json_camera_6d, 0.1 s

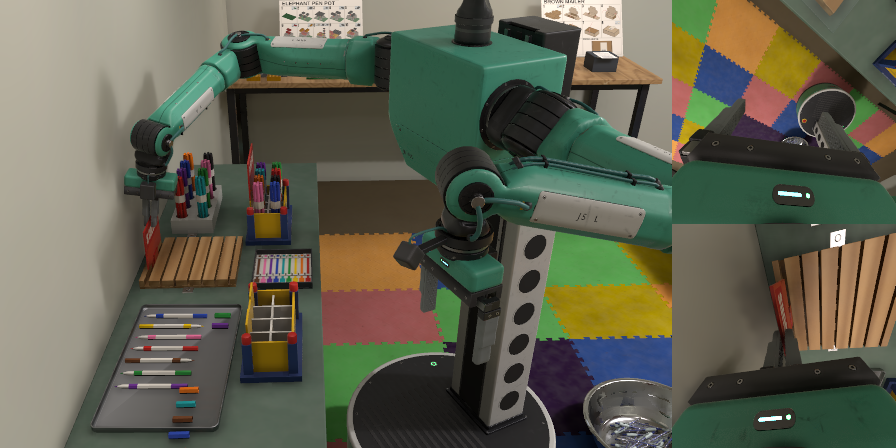R -436 -8 1530, -15 87 47, 99 11 11, 5. L 155 135 859, 0 88 48, -44 -43 79, 110. Base. Camera 850, 0 -88 -48
{"right": {"position": [-0.436, -0.008, 1.530], "rotation": [-0.042, -0.480, 0.876, 0.988, 0.110, 0.108], "gripper": 0.005}, "left": {"position": [0.155, 0.135, 0.859], "rotation": [-0.898, 0.210, -0.385, -0.439, -0.432, 0.788], "gripper": 0.110}, "base": [0.000, 0.000, 0.000]}

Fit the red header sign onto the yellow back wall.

{"right": {"position": [-0.437, -0.013, 1.527], "rotation": [-0.043, -0.480, 0.876, 0.986, 0.122, 0.115], "gripper": 0.005}, "left": {"position": [0.155, 0.136, 0.859], "rotation": [-0.898, 0.210, -0.385, -0.439, -0.433, 0.787], "gripper": 0.110}, "base": [0.000, 0.000, 0.000]}
